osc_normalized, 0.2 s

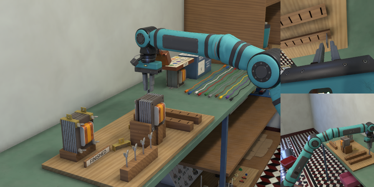R 967 -67 138, 1 0 -100, 99 15 1, 18. Base. Camera -61 1214 653, 61 -73 -31, -77 -64 -3

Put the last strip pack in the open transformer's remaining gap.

[0.006, 0.007, 0.000, 0.000, 0.000, 0.000, 0.67, 0.000, 0.000, 0.000]
